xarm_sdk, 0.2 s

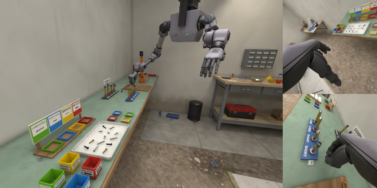R 308 -435 97, 0 -1 -100, 100 4 0, 11, tips 15 34 124, 22 60 125, 5 59 125, -12 43 55, -28 40 51. L 592 425 353, 0 0 -100, -100 0 0, 96, tips 15 12 123, 26 -105 124, 5 -106 125, -16 -106 122, -40 -102 103. Base. Camera 1387 642 464, -72 -63 -31, -66 75 2
right.set_servo_cartesian([307.6, -435.4, 97.3, 179.9, 0.5, 92.2])
right.set_gripper_position(99)
right.move_thumb(14.9, 33.5, 123.9)
right.move_index(21.6, 60.1, 124.9)
right.move_middle(5.0, 59.4, 125.0)
right.move_ring(-11.8, 43.3, 55.5)
right.move_little(-27.7, 39.9, 50.8)
left.set_servo_cartesian([592.4, 424.7, 353.2, 180.0, 0.0, -90.0])
left.set_gripper_position(850)
left.move_thumb(15.0, 12.0, 123.1)
left.move_index(25.9, -105.4, 124.4)
left.move_middle(5.0, -106.2, 125.3)
left.move_ring(-16.1, -106.3, 121.7)
left.move_little(-39.7, -102.0, 103.2)
base.move(0.0, 0.0, 0.0)

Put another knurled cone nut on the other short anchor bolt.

right.set_servo_cartesian([318.4, -424.1, 110.3, 180.0, -0.2, 108.2])
right.set_gripper_position(0)
right.move_thumb(15.9, 46.1, 119.8)
right.move_index(20.6, 53.1, 122.9)
right.move_middle(5.0, 53.5, 122.8)
right.move_ring(-11.6, 43.4, 55.5)
right.move_little(-27.3, 39.3, 51.2)
left.set_servo_cartesian([592.3, 424.9, 353.3, 180.0, 0.0, -90.0])
left.move_thumb(15.0, 11.9, 123.1)
base.move(-0.1, 0.0, 0.0)
